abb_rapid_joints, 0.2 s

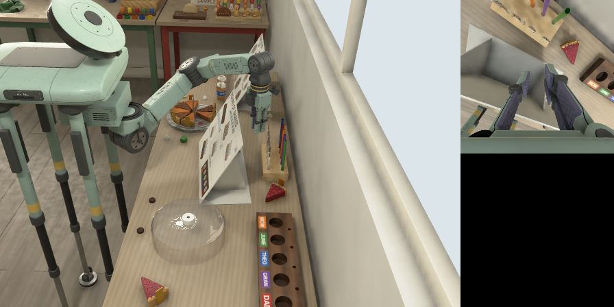R joints -52 114 68 90 64 110 -79, 701 17 246, -1 0 -100, 54 -84 0, 26. Torso joints 600. Base. Camera 624 -1328 1045, -1 82 -57, 100 3 2
MoveAbsJ [-52.4,113.9,68.3,89.9,64.4,110.1,-79.5], vmax, fine, tool0;
g_MoveTo 25.6;
Set_torso [600.1];
Set_base [0.0,0.0,0.0];

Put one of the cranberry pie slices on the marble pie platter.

MoveAbsJ [-53.5,111.4,69.3,93.5,66.1,107.6,-78.3], vmax, fine, tool0;
g_MoveTo 25.1;
Set_base [-0.1,0.0,0.0];
